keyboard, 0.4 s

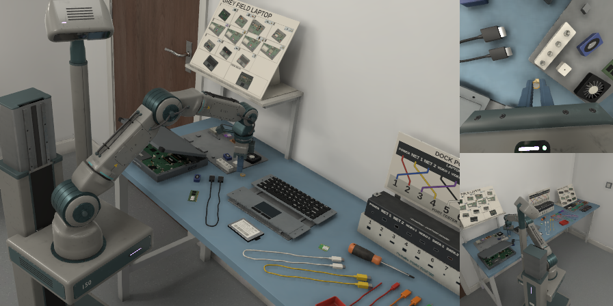R 116 979 1671, 1 100 6, 15 -6 99, 12. Base. Camera 1013, 4 48 87, 100 -8 0

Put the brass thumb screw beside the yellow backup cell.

> a4 r1 s26 q36 l2 x3
